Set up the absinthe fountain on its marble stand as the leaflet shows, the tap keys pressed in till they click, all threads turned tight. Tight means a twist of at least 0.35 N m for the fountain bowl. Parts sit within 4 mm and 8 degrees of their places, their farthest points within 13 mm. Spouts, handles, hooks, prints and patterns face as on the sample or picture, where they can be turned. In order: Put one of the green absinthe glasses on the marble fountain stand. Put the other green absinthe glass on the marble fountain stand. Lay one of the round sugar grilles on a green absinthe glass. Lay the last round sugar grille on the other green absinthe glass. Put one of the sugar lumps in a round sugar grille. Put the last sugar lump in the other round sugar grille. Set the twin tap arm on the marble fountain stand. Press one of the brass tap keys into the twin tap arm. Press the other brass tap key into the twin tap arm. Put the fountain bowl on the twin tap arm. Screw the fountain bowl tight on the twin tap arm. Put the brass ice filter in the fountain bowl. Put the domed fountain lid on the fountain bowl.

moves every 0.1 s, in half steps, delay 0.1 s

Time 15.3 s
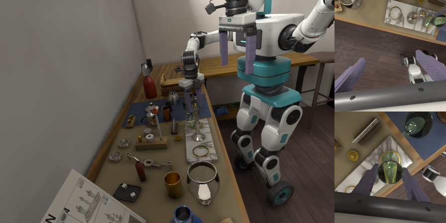C528 R517624475500600500581500559059e538552548 L553558420500600500469500595128e626508414

hold
hold
R500502500500500500517
hold
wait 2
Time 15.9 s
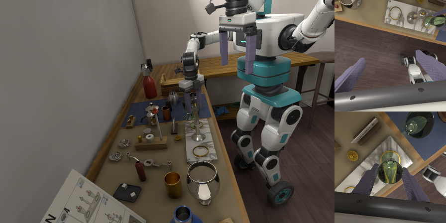C528 R517625475500600500581500559059e538552548 L553558420500600500469500595128e626508414

hold
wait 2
R500498500
hold
hold
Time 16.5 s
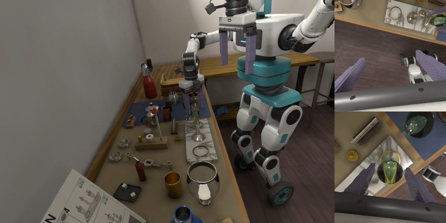C528 R517625475500600500581500559076e538553548 L553558420500600500469500595128e626508414

hold
R500474500
R497450505
R493448530500504500500
R487460557500508500500
